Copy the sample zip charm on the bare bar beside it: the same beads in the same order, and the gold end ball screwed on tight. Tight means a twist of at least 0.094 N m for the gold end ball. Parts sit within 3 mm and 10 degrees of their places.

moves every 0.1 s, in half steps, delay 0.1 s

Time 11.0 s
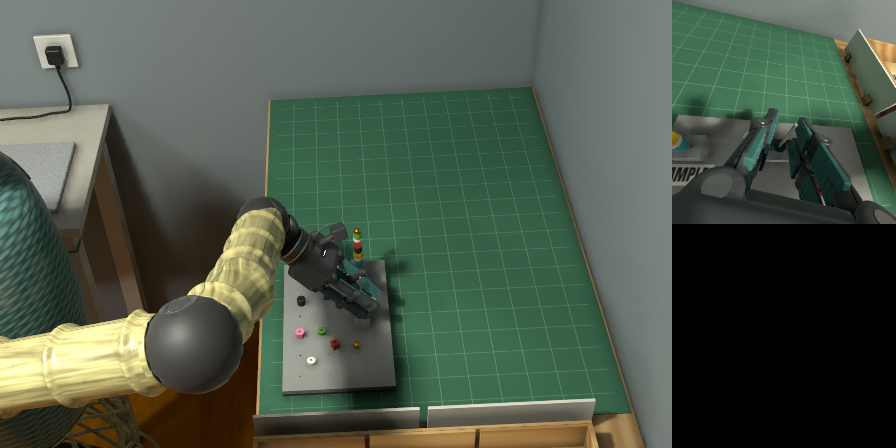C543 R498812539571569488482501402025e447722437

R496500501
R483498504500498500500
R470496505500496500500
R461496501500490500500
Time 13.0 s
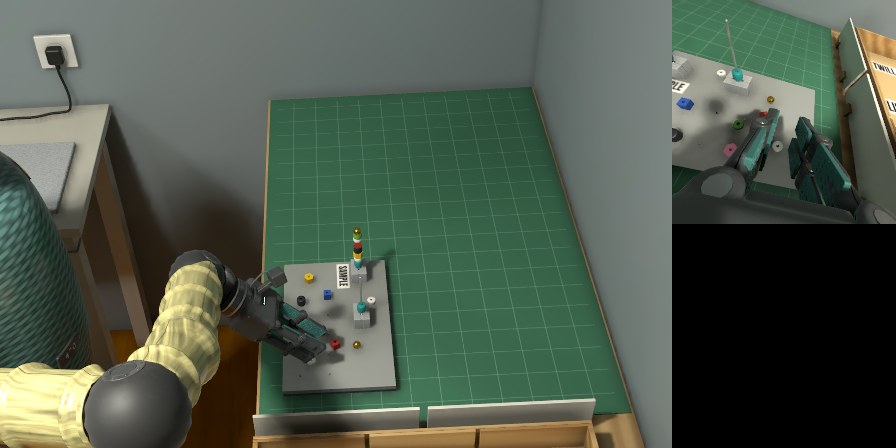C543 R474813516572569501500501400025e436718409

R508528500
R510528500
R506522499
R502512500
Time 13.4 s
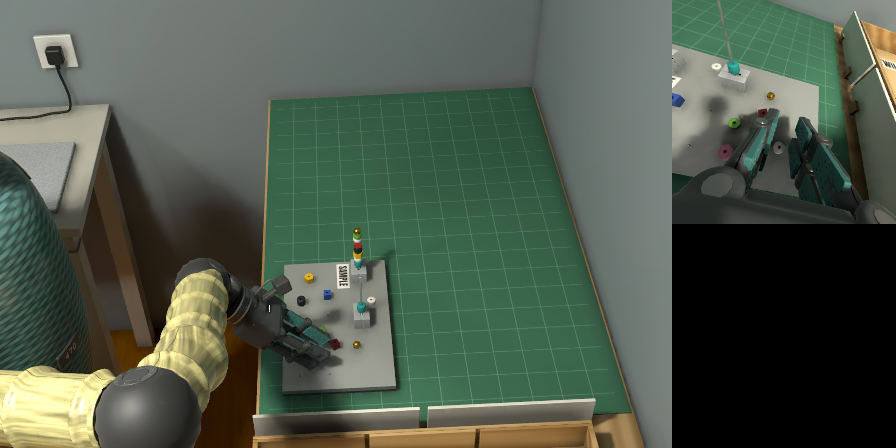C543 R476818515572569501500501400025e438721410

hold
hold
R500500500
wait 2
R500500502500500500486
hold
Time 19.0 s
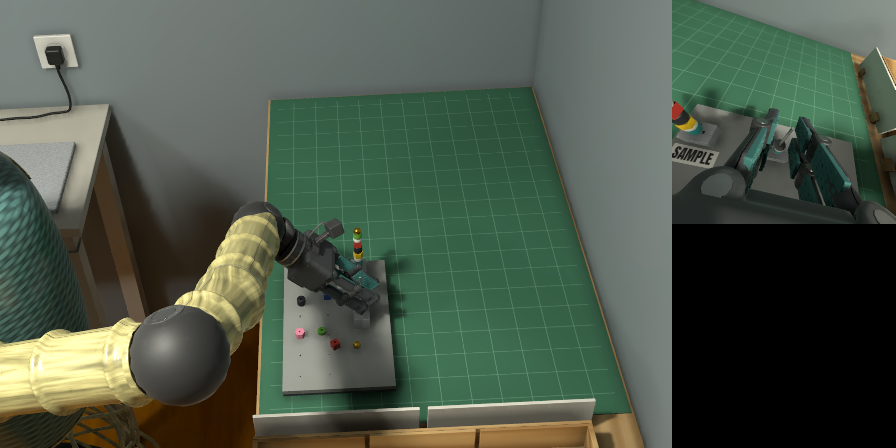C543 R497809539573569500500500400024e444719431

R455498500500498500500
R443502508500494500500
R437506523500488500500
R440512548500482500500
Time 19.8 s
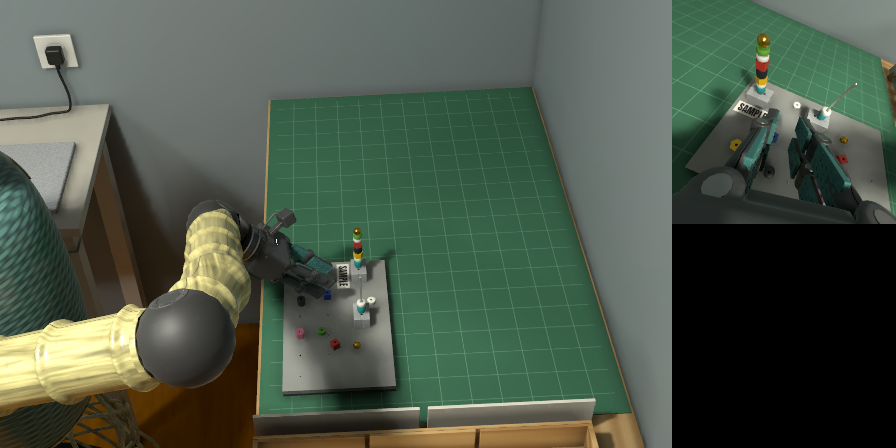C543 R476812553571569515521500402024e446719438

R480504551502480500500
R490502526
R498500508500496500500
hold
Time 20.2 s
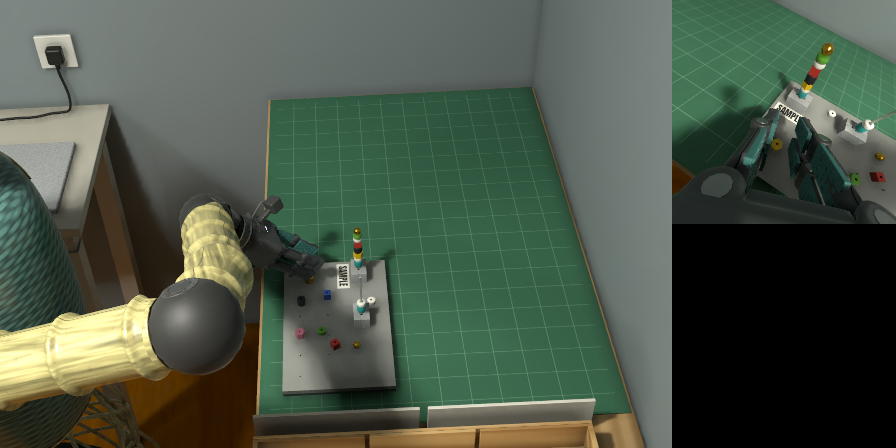C543 R472813564569568525534500406024e448721443

hold
R504514501
R507528504
R509528504
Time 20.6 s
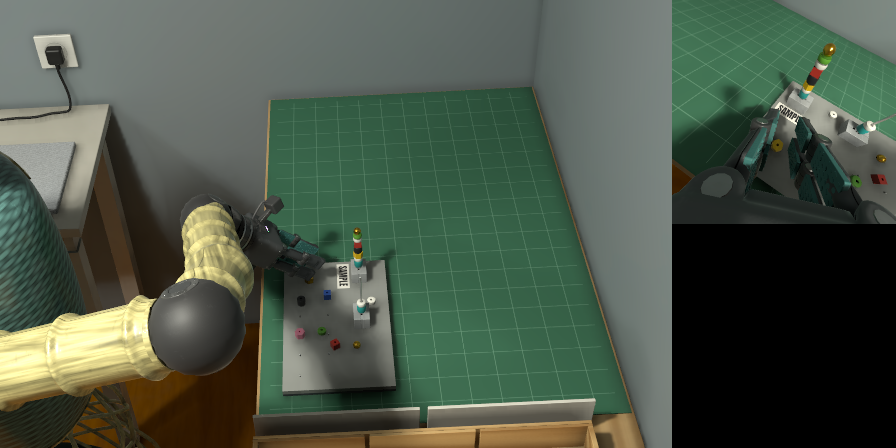C543 R472814564568568525535500406024e448722443

R508520502
R504512499
hold
hold
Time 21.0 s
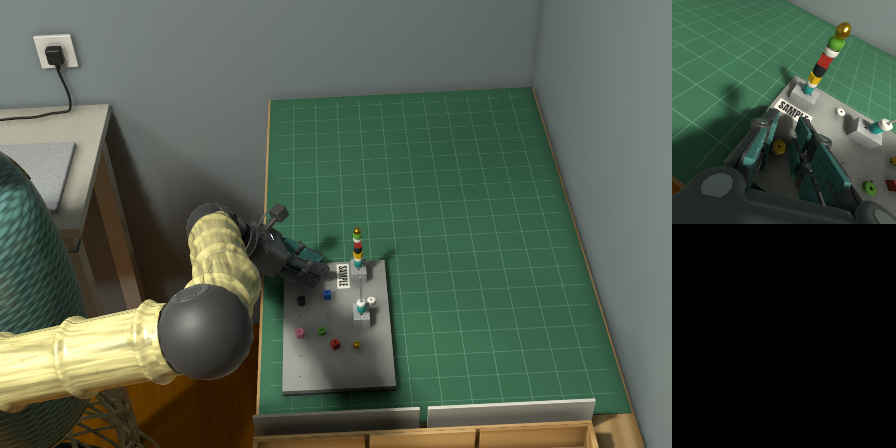C543 R474819565568569525535500406024e450725444

hold
R500500500500500500486
hold
hold
hold
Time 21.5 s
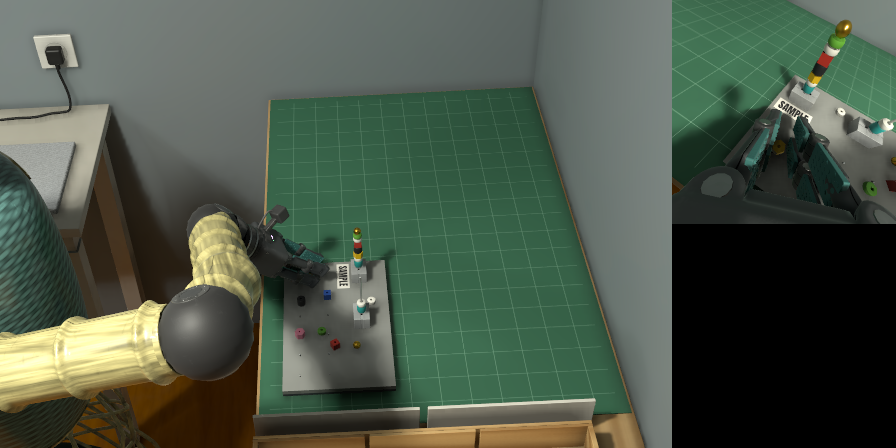C543 R474819564568569525535500406015e450725444

hold
hold
R502488498500502500500
R506468491500508500500
R516450477500514500500
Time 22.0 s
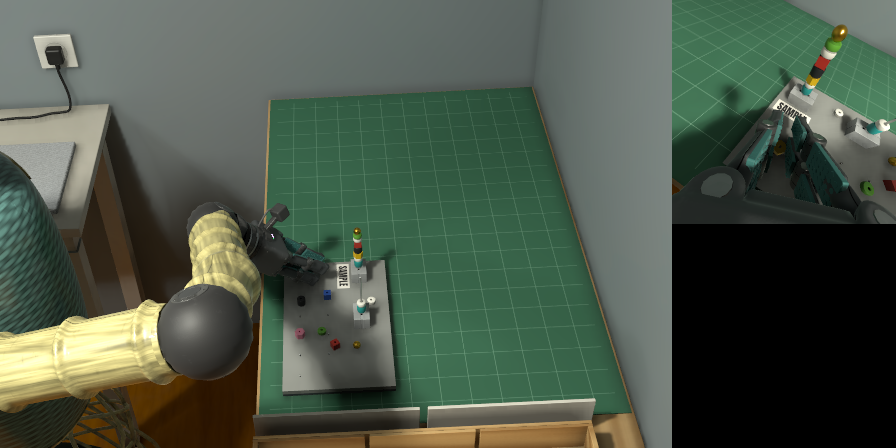C543 R474817564569569524534500406015e449725444

R529440462500518500500
R540436450500522500500
R544436442500522500500
R544440442500522500500
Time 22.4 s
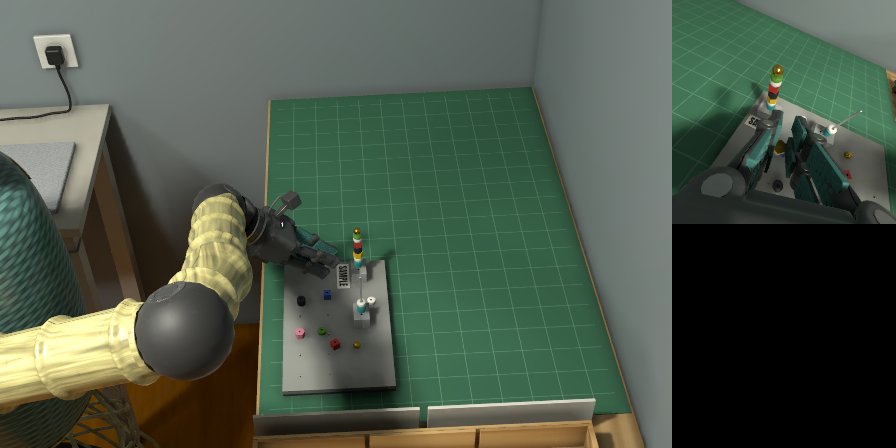C543 R481804555571569515520501402015e445717438

R546442443498520500500
R540450450498518500500
R530460460500514500500
R520474474500510500500
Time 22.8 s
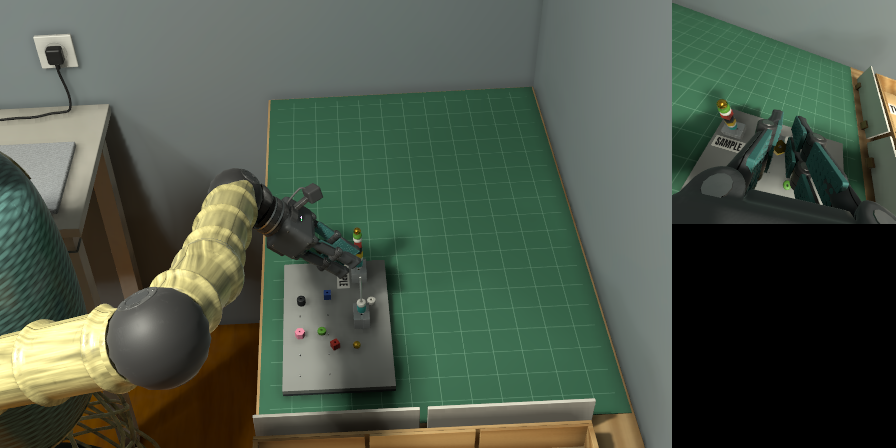C543 R490792543573569504506500400015e440711430

R509490488
R502498498
hold
hold
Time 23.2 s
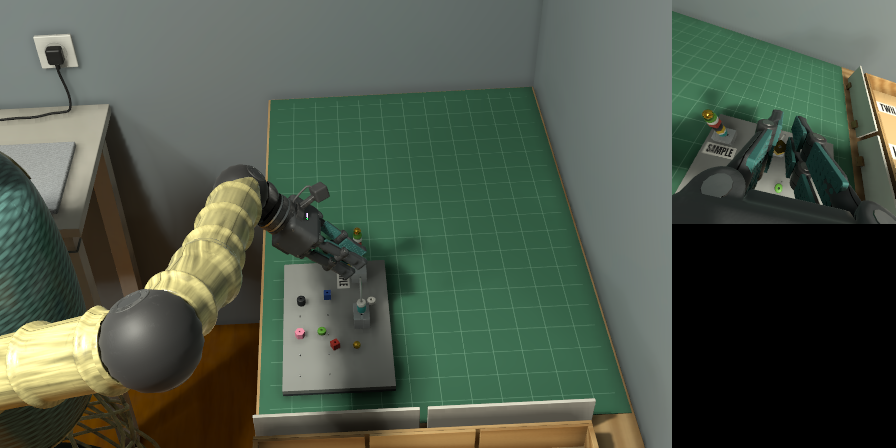C543 R492790540573569502503500400015e438709427

R513500499
R524500495
R526502494
R522502495
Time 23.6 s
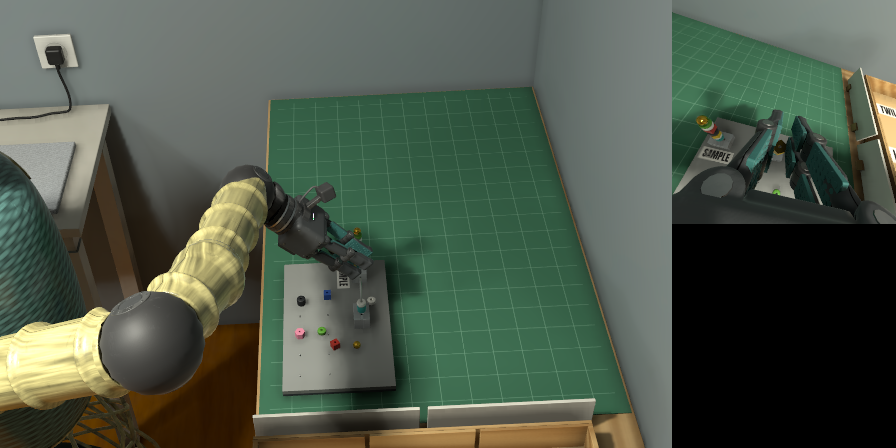C543 R496790540572569502503500400015e438710427

R513502497
R504504499
R500508500
R500510500
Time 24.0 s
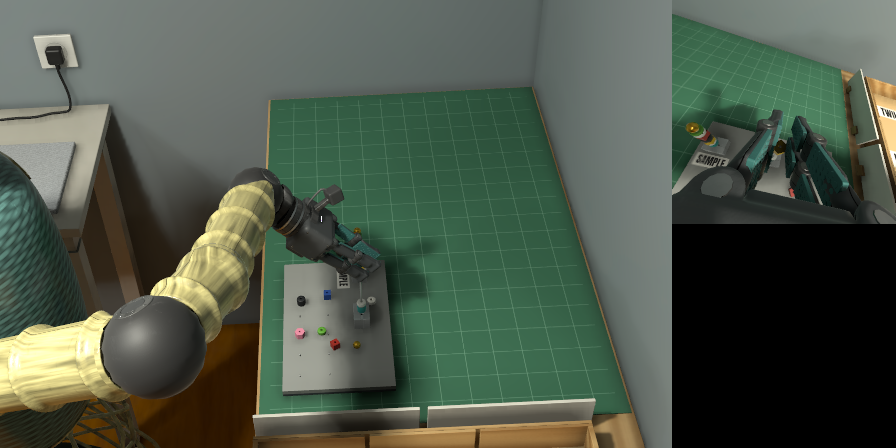C543 R498791539573569502503500400015e439711427

R500508500
R500506500
hold
hold
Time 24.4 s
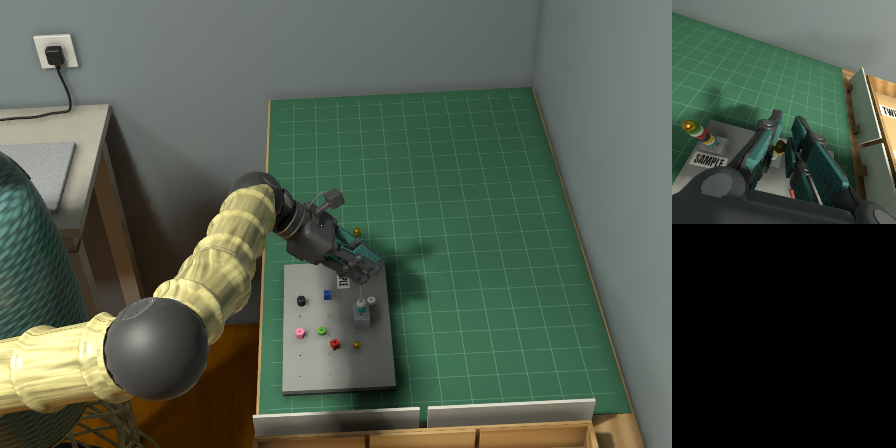C543 R498792539573569502503500400015e439712427

hold
R500512500
R500526500
R500538500
R500540500
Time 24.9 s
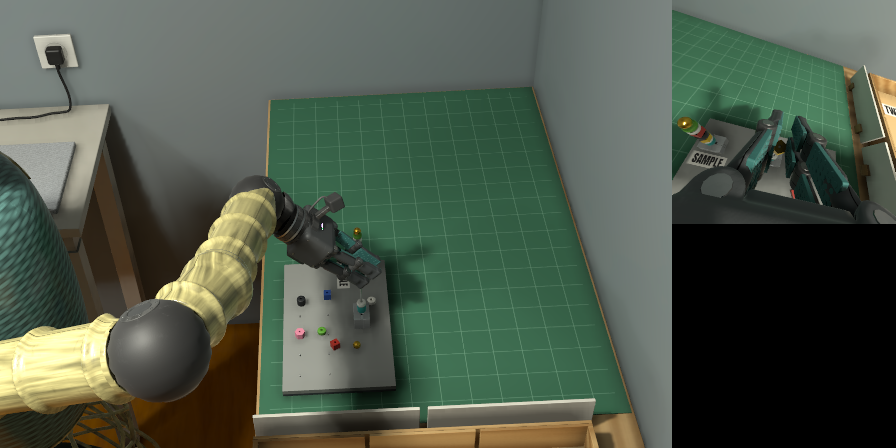C543 R498795539573569502503500400015e440713427

R498540502
R500536502
R500528500
R500520498
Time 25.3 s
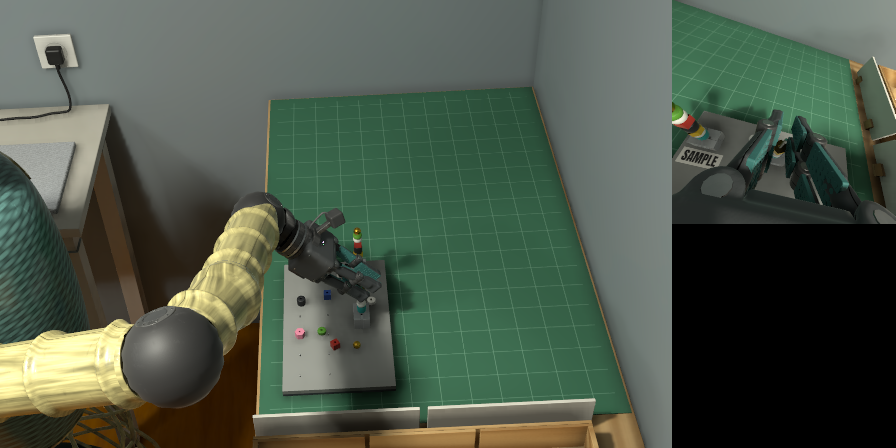C543 R498804539573569502503500400015e443718429

R498510500
hold
R500500500
hold
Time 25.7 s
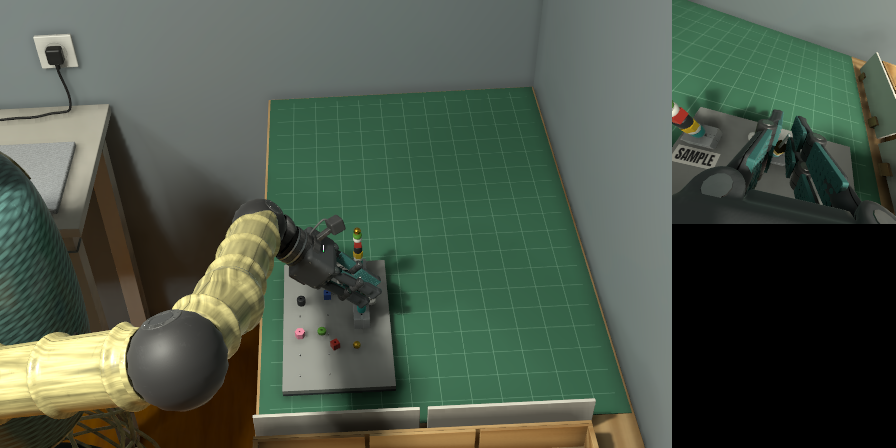C543 R498807539573569502503500400015e444719429

hold
R500500500500500500510
hold
hold
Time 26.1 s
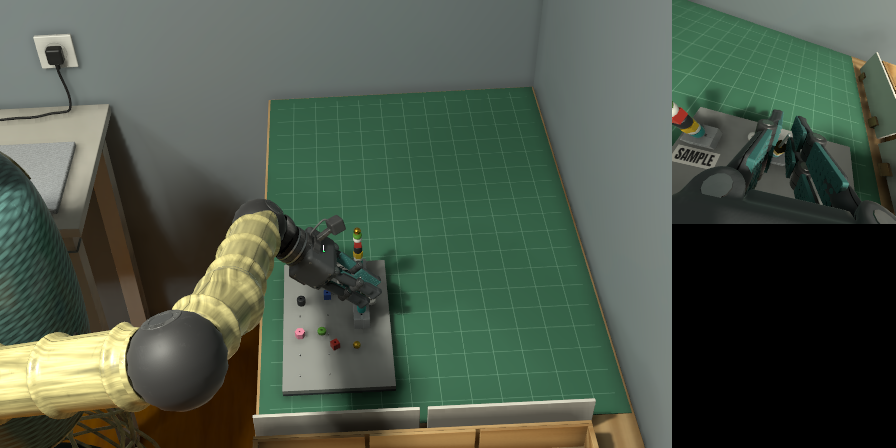C543 R498807539573569502503500400015e444719429

hold
hold
R484498500500496500500
R463496500500492500500
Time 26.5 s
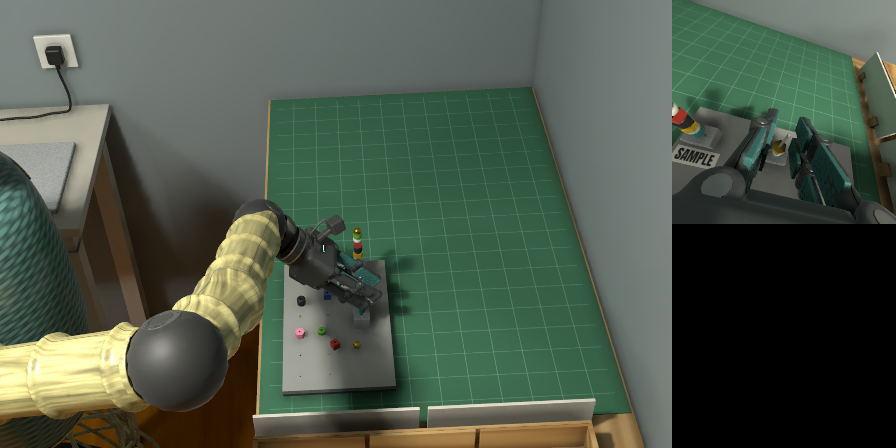C543 R498807539573569502503500400025e444719429

R449494499500484500500
R442498501500472500500
R446502502500466500500
R455506506500464500500
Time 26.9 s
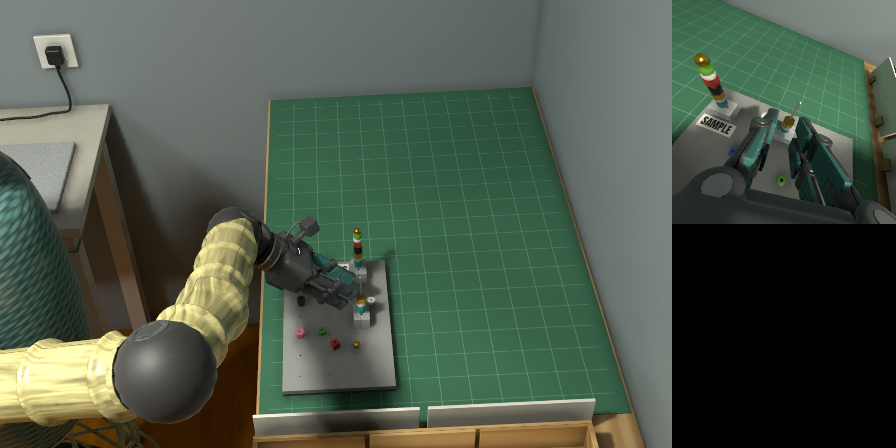C543 R486806539571569514519500402025e441718423

R462508512500464500500
R466510515500464502500
R470510516500466502500
R474510517500466500500
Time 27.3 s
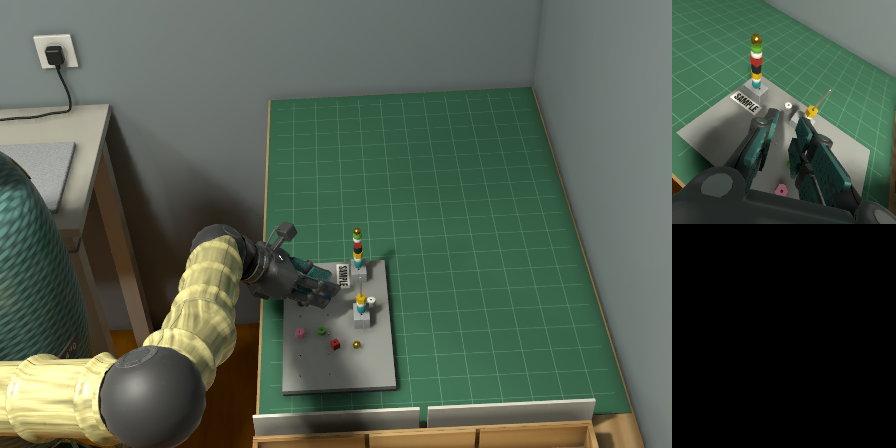C543 R478808542565569532545499410025e439719415

R478512517500464500500
R478512517502464502500
R479512520502464502500
R481512522500464500500
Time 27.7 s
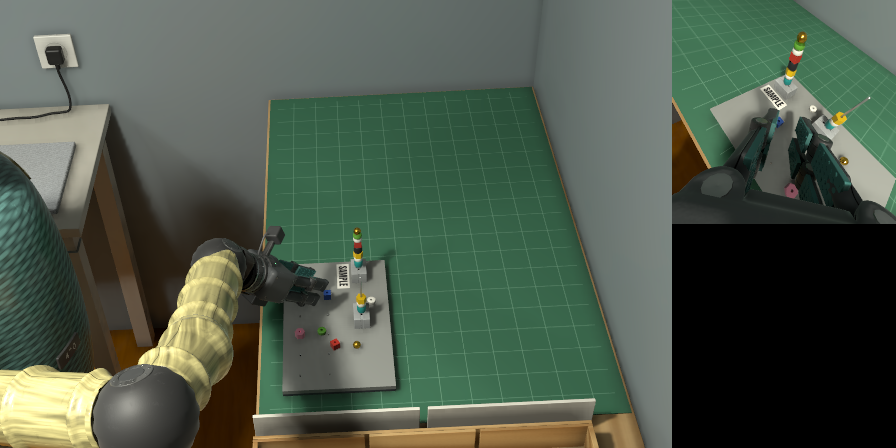C543 R473810546554569548567500425025e437721410

R483510519500470500500
R486508515500476502500
R492504508500484500500
hold
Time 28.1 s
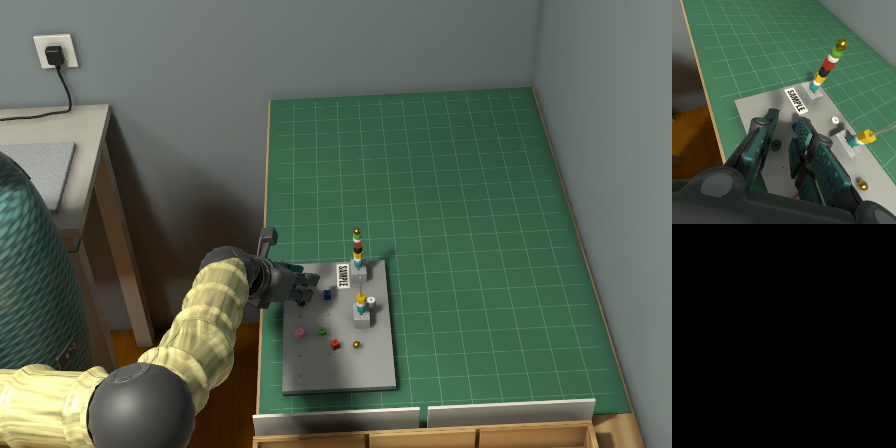C543 R469812549543569558581499441025e436719409

hold
hold
R503516505
R506528508
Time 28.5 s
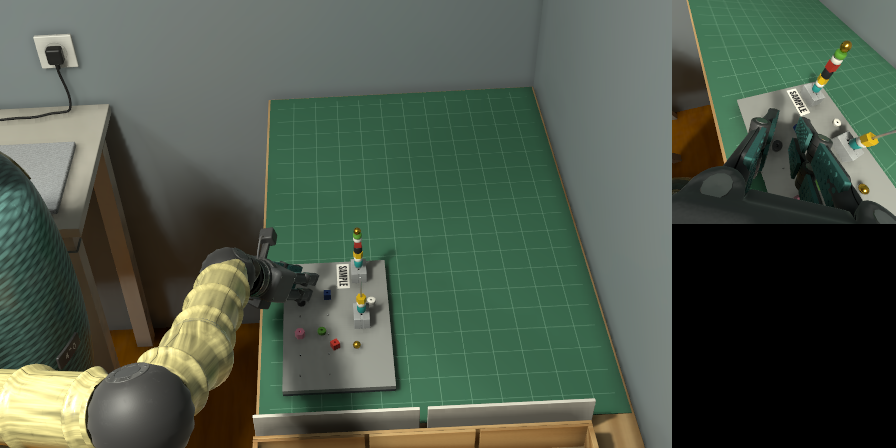C543 R469813550543569559581499442025e436719409

R506528508
R503522505
R499514504
hold
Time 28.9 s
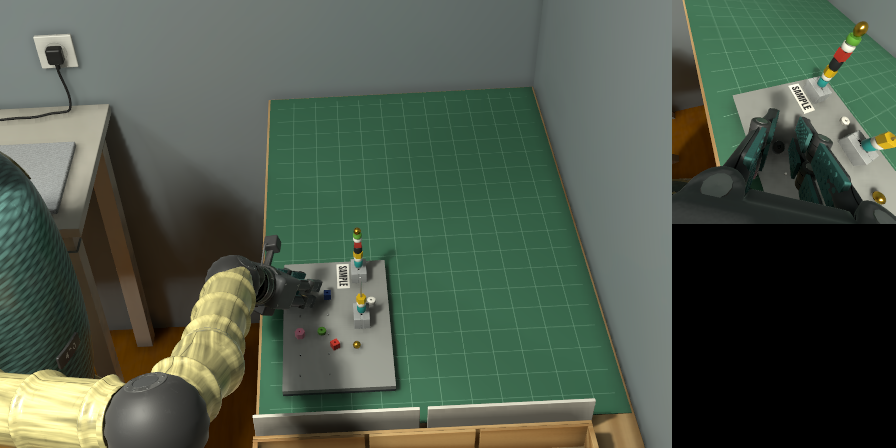C543 R470819551542569559581499442025e439725410

hold
R500500500
hold
R500500500
R500500500500500500486
hold
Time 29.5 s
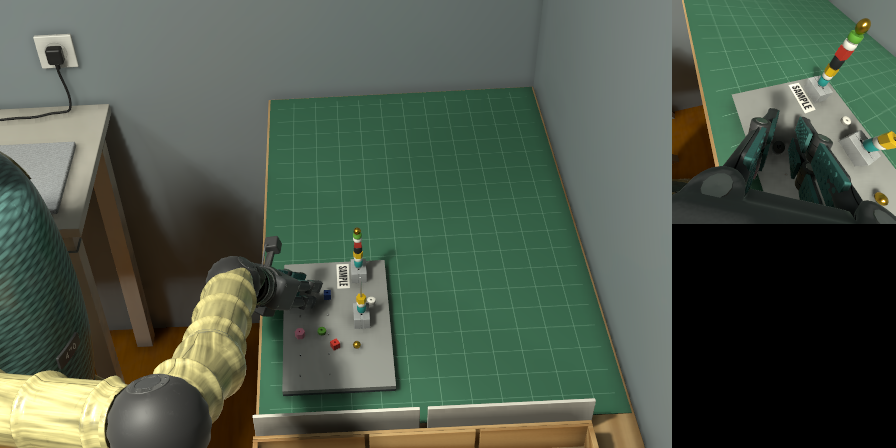C543 R470819551542569559581499442025e440726410

hold
hold
R500496500
R505480497500504500500
R512460492500508500500
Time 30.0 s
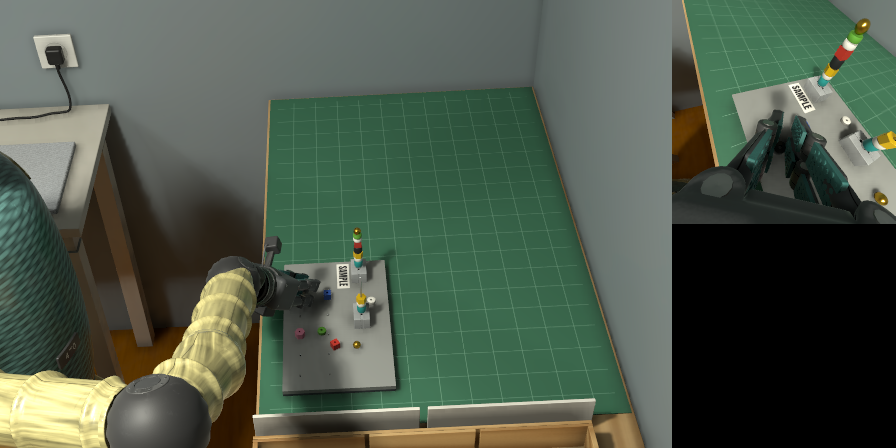C543 R471819551542569559581499442014e440726410

R526444485500514500500
R540436476500520500500
R550434470500522500500
R553438467500522500500
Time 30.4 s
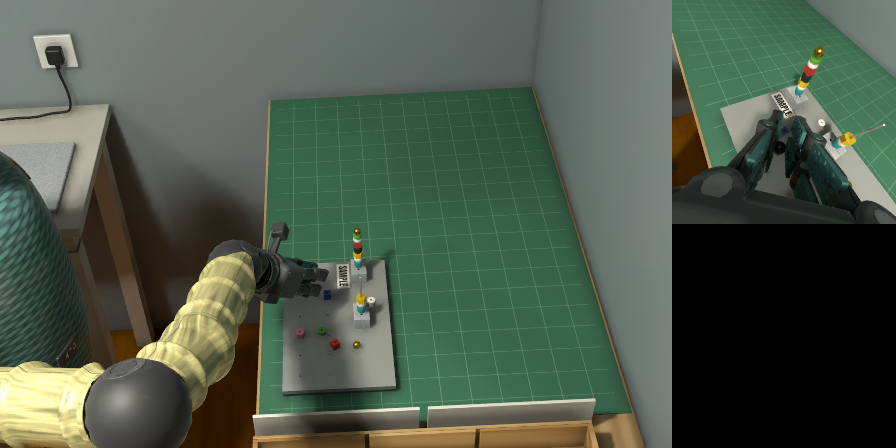C543 R476807548548569554575500434014e435716409

R553440467500520500500
R553444467500518500500
R543454473500516500500
R533466481500512500500
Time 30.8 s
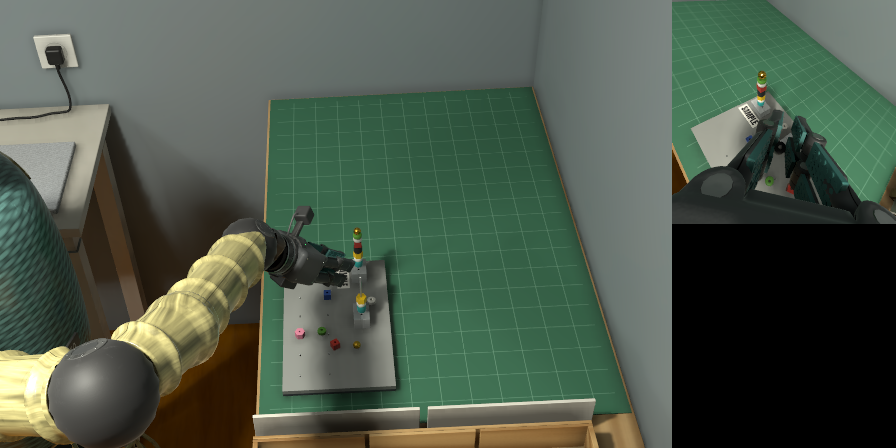C543 R488794540556569547564500423014e428706407

R516484491498506500500
R505494497
hold
R500500500
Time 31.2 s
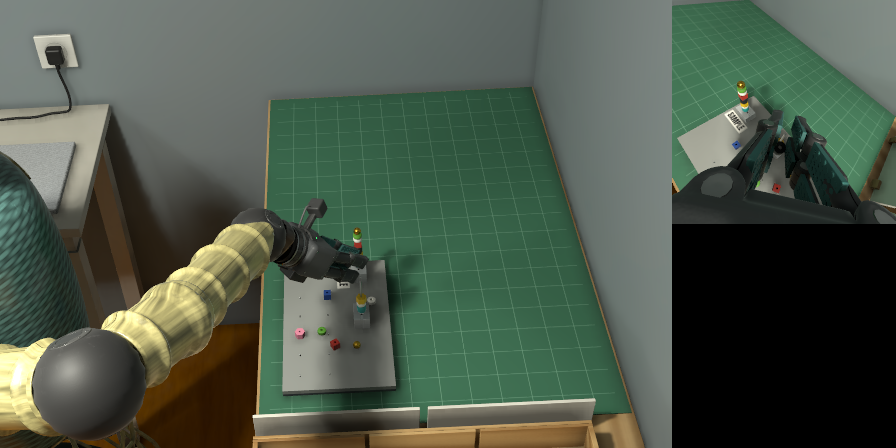C543 R492789537558569543560500420014e426703408

R502500500
R513500507
R524500512
R526502510
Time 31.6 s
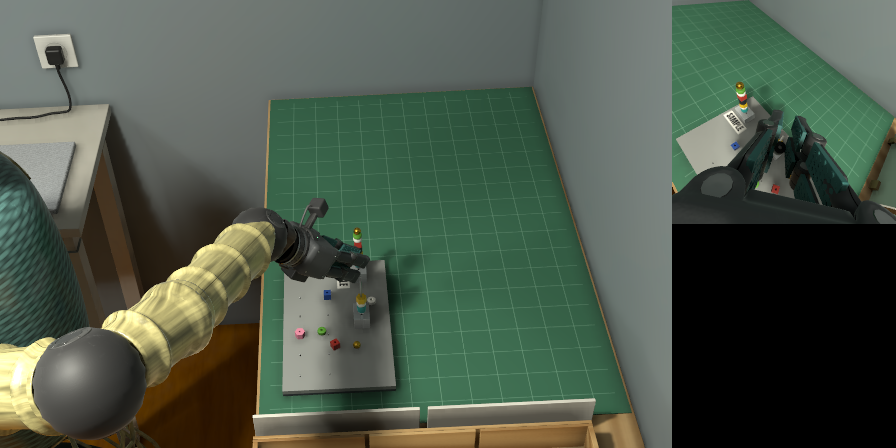C543 R493789538558569543560500420014e426703408

R521502509
R511502505
R505504503
R502506502
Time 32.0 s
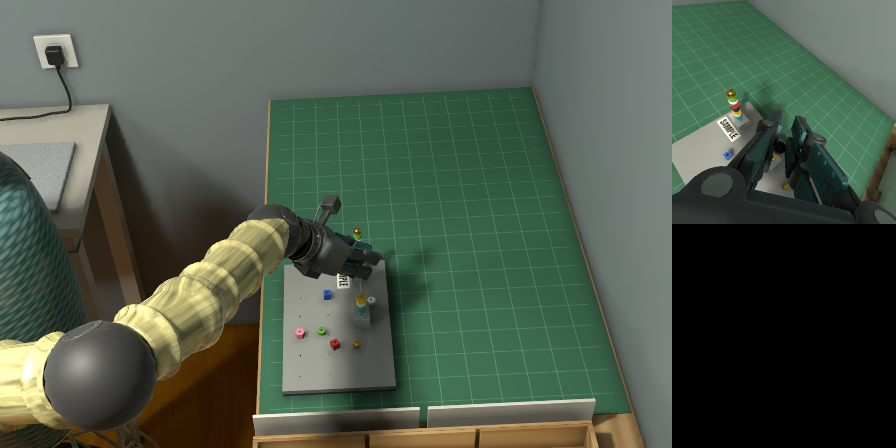C543 R498790540558569543560500420014e428704411

R500510500
R500516500
R500524500
R500530500
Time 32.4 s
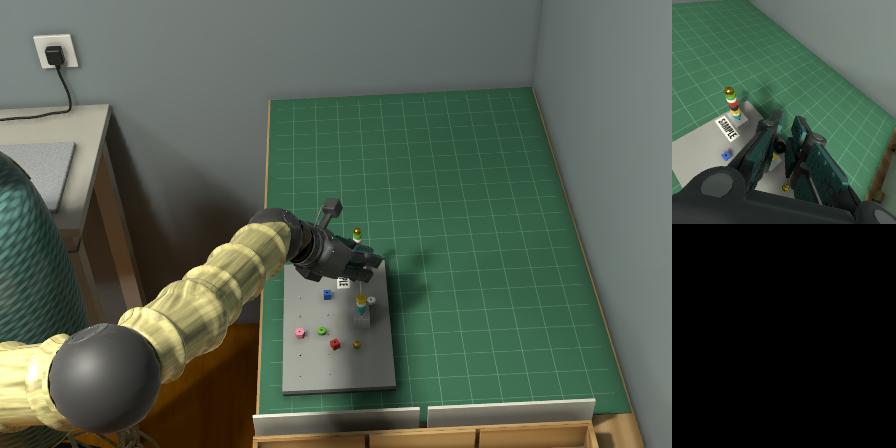C543 R498792540558569543560500420014e429705411

R500534500
R500534500
R500532500
R500524500
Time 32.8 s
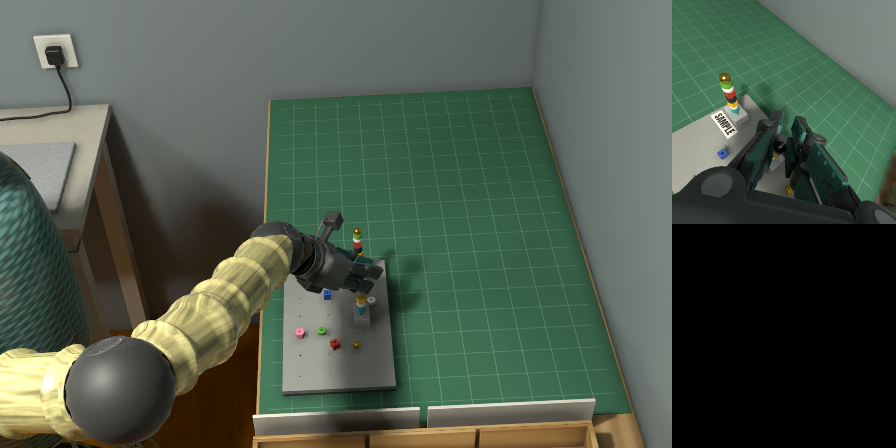C543 R498799540558569543560500420014e432711411

R498516500
hold
R500502500
hold
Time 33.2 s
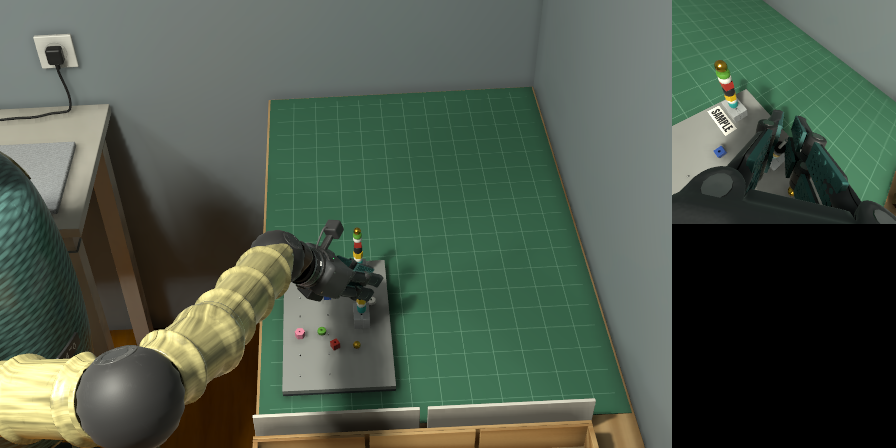C543 R498803540558569543560500420014e434714411

hold
hold
R500500500500500500510
R500500500500500500507
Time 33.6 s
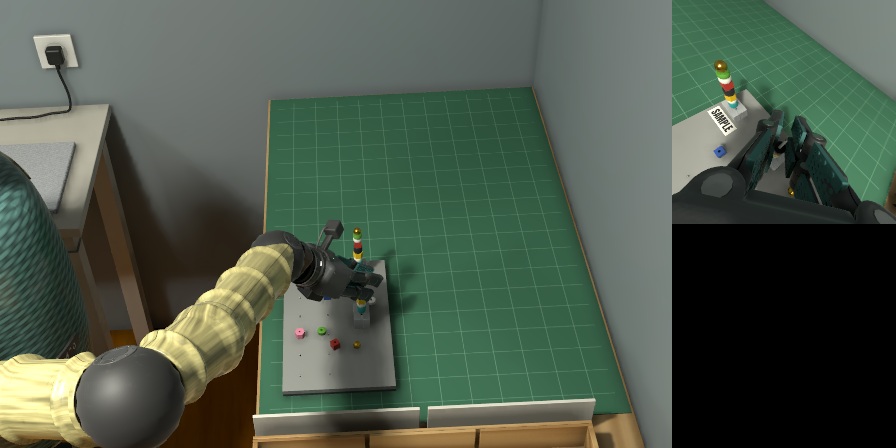C543 R498803540558569543560500420014e434714411

hold
hold
R493500496
R480500487500502500500
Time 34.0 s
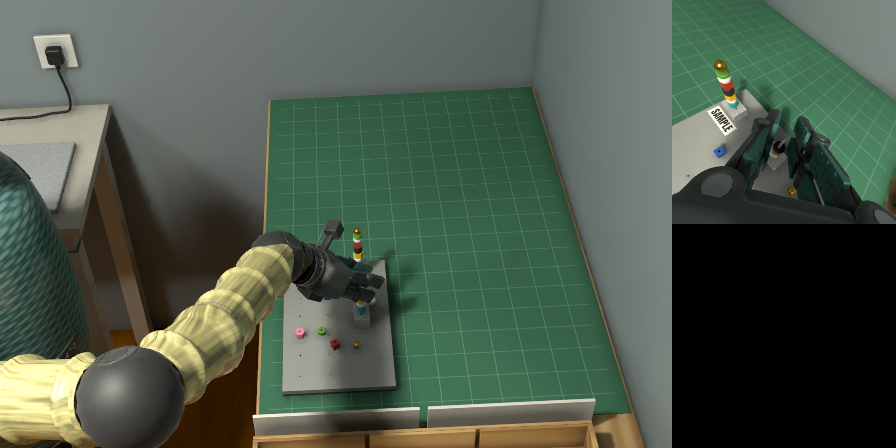C543 R498803540558569543560500420021e434714411

R468504476500504500500
R462514469500506500500
R460526460500510500500
R462534450500512500500
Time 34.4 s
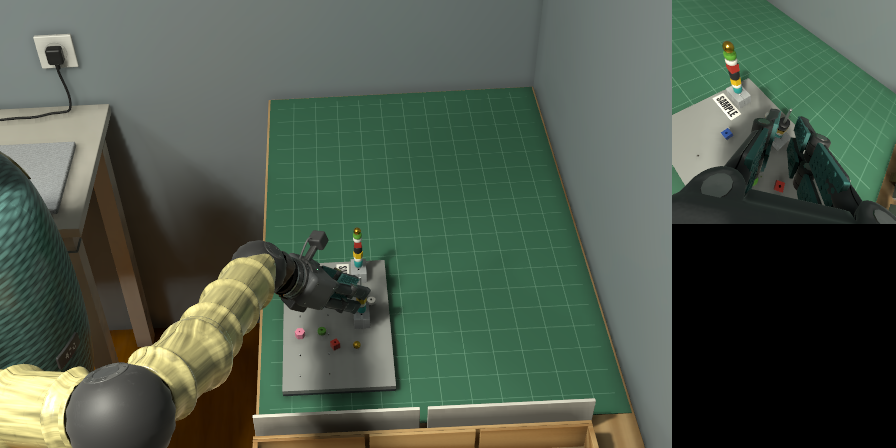C543 R491806534560569541557500418021e432715406

R468534452500512500500
R478528460500510500500
R487518476500506500500
hold
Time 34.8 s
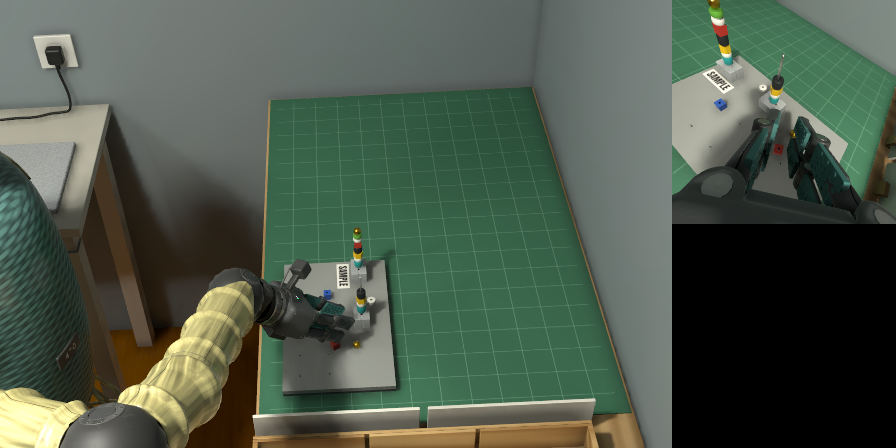C543 R485812524563569536550500413021e431721397

R498502500
hold
hold
R503514503
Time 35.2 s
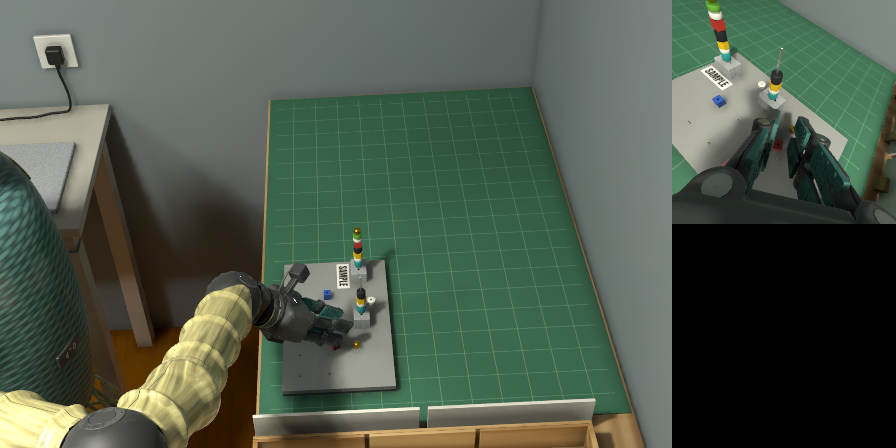C543 R484813523563569536550500413021e430722396

R507526504
R507528504
R505522503
R503512503
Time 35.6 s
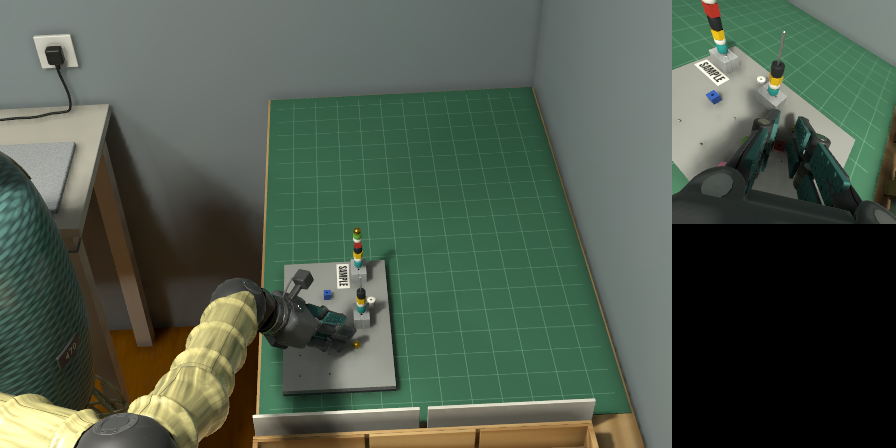C543 R485818524563569536550500413021e433726397

R502504500
R500502500
hold
hold
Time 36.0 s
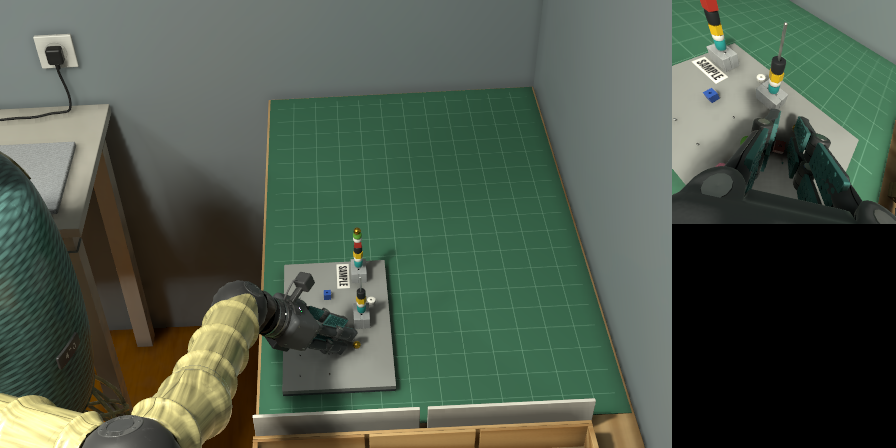C543 R486819524563569536550500413021e433727397

hold
R500500500500500500487
hold
hold
hold
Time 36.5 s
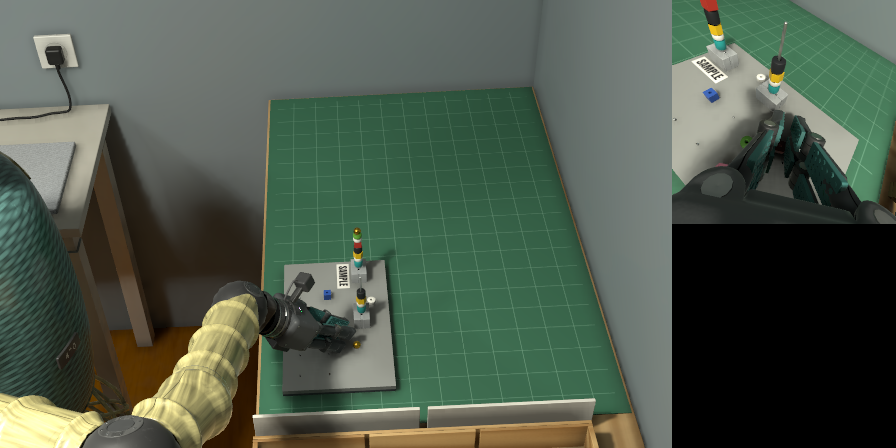C543 R486819524563569536550500413012e434727397

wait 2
R500488502500504500500
R499468506500508500500
R499448514500516500500
R501434523500526500500
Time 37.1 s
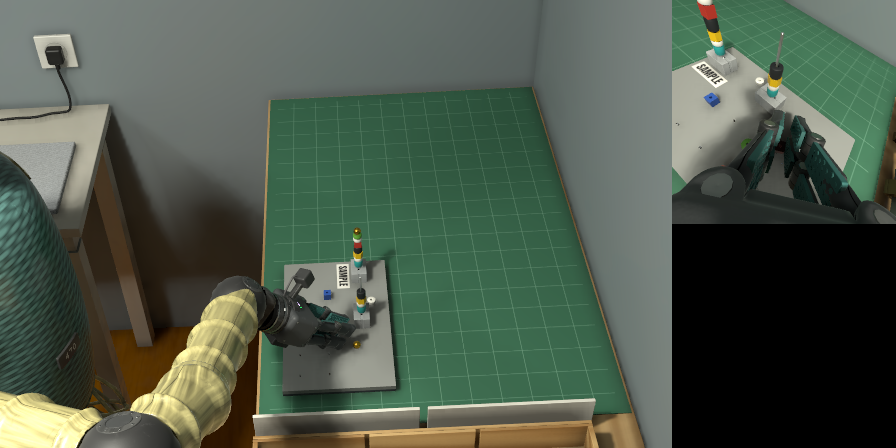C543 R486816525564569534547500412012e433725398

R505432532498532502500e505436569
R510434539498532500500e506438581
R515438544500532500500
R521442544500532500500
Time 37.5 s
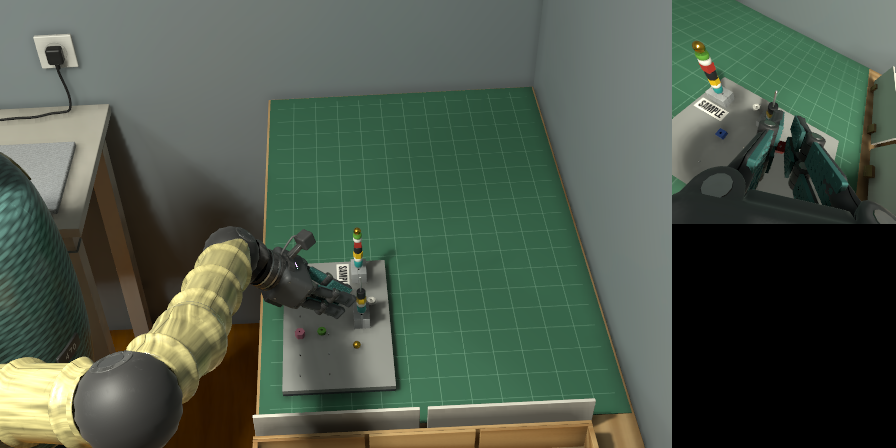C543 R487801531570569520527500404012e434713411

R520452539500530500500
R518464531498524498500
R514478520498514498500
R506492508500506500500
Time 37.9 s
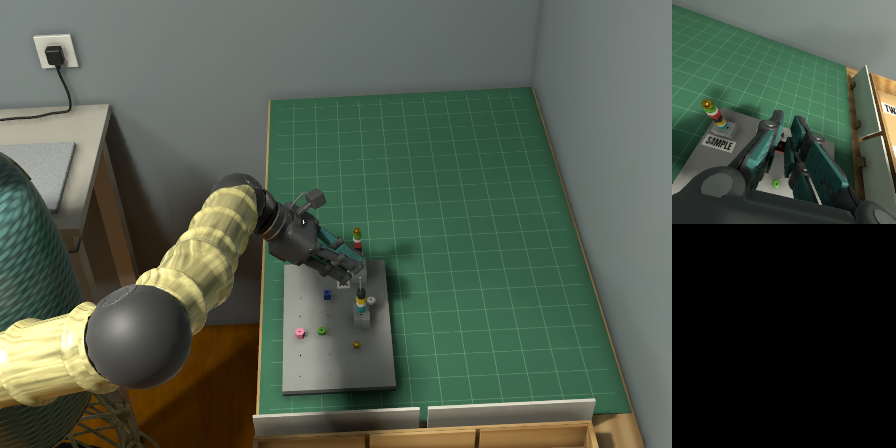C543 R491791539572569504505500400012e436705428

hold
hold
R500500502
hold
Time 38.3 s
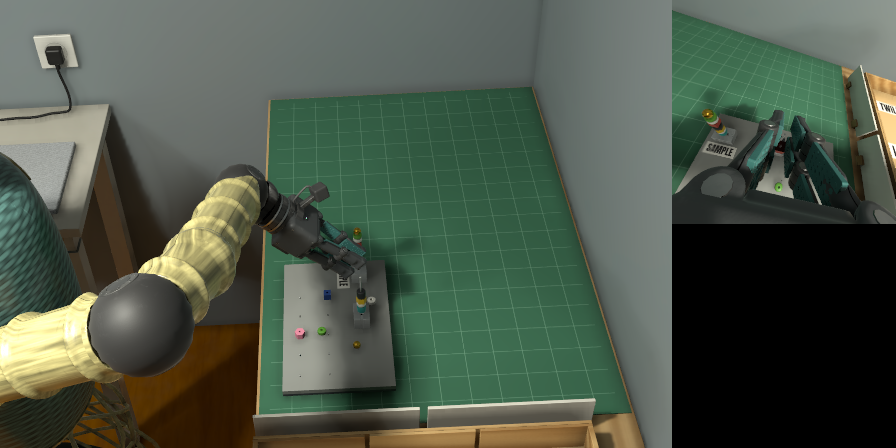C543 R492790540572569502502500400012e436705430

R502500500
R513500497
R524500495
R524500493
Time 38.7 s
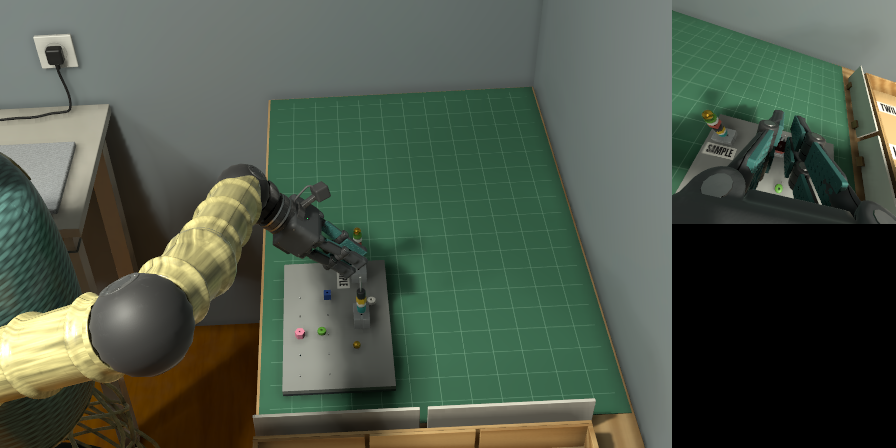C543 R493790540572569502502500400012e436705430

R520500494
R513502497
R506504499
R502508500
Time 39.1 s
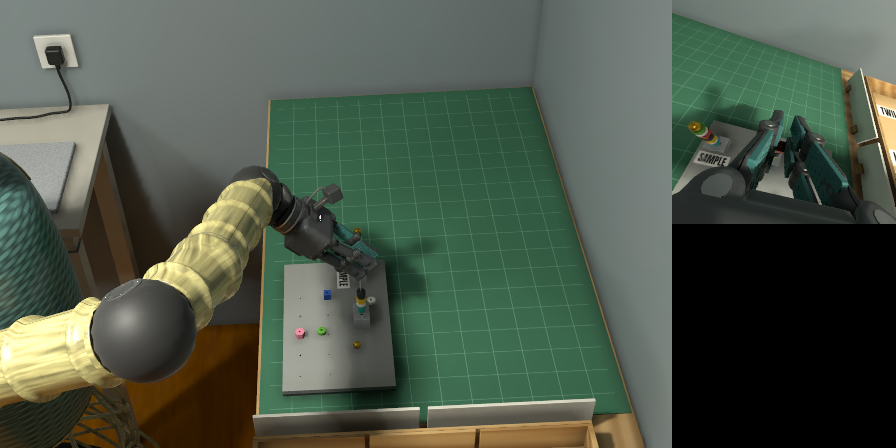C543 R498790539572569502502500400012e437706429

R500508500
R498508500
R498508500
hold
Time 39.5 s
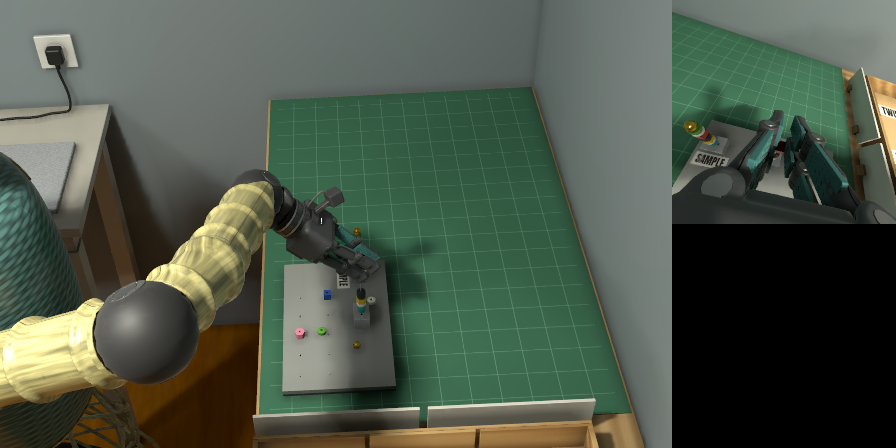C543 R498792539572569502503500400012e437707429

hold
hold
R500510502
R500520500
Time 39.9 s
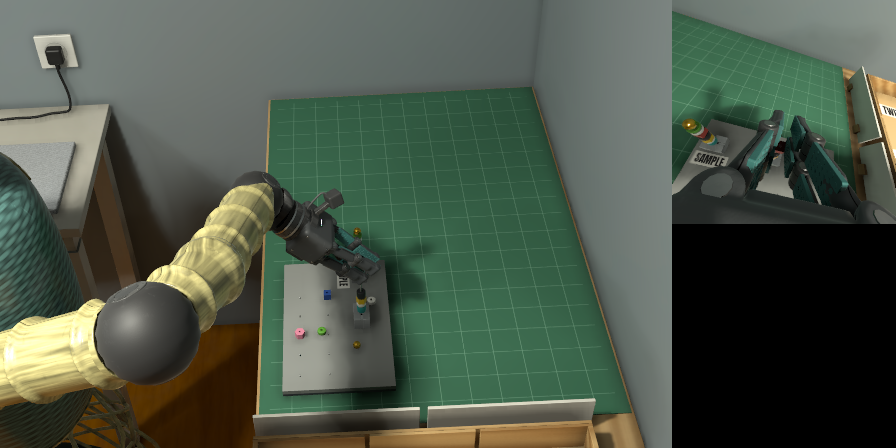C543 R498793539572569502503500400012e437707429

R502526500
R500526500
R500522500
R500516500
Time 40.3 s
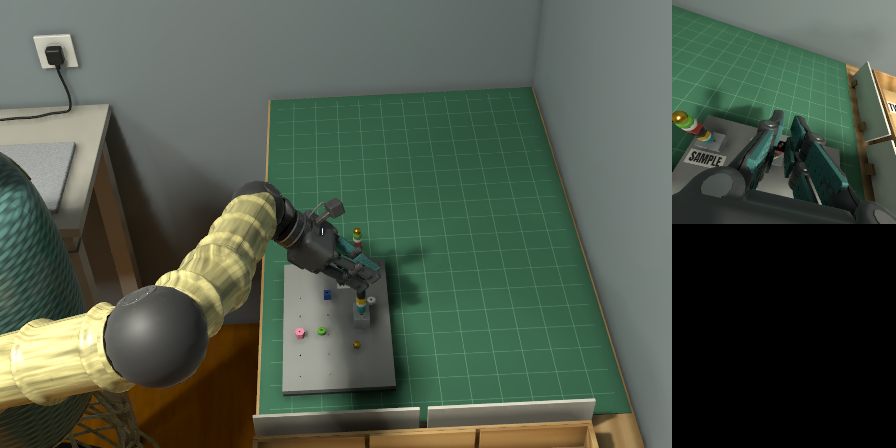C543 R498798539572569502503500400012e439710430

R500508500
hold
hold
R500500500500500500512
